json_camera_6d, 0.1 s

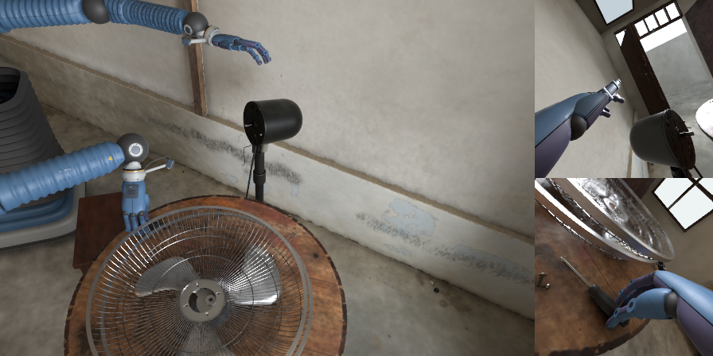R -365 135 1120, -5 68 73, 4 73 -68, 22, tips 15 24 145, 23 61 142, 6 60 143, -10 60 137. L -87 -352 1253, 39 90 17, -82 26 52, 0, tips 62 -120 84, 33 -128 136, -18 -139 134, -20 -125 135. Camera 1616, 5 -68 -73
{"right": {"position": [-0.365, 0.135, 1.120], "rotation": [0.998, 0.008, 0.066, 0.039, 0.735, -0.677], "gripper": 0.022, "thumb": [0.015, 0.024, 0.145], "index": [0.023, 0.061, 0.142], "middle": [0.006, 0.060, 0.143], "ring": [-0.010, 0.060, 0.137]}, "left": {"position": [-0.087, -0.352, 1.253], "rotation": [-0.426, 0.342, -0.838, -0.815, 0.257, 0.519], "gripper": 0.000, "thumb": [0.062, -0.120, 0.084], "index": [0.033, -0.128, 0.136], "middle": [-0.018, -0.139, 0.134], "ring": [-0.020, -0.125, 0.135]}}

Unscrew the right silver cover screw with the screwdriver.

{"right": {"position": [-0.366, 0.137, 1.122], "rotation": [0.998, 0.008, 0.066, 0.039, 0.734, -0.677], "gripper": 0.007, "thumb": [0.016, 0.053, 0.143], "index": [0.021, 0.046, 0.136], "middle": [0.005, 0.052, 0.139], "ring": [-0.010, 0.056, 0.136]}, "left": {"position": [-0.087, -0.352, 1.253], "rotation": [-0.425, 0.342, -0.838, -0.815, 0.257, 0.519], "gripper": 0.000, "thumb": [0.062, -0.121, 0.084], "index": [0.033, -0.127, 0.137], "middle": [-0.020, -0.136, 0.135], "ring": [-0.018, -0.126, 0.135]}}
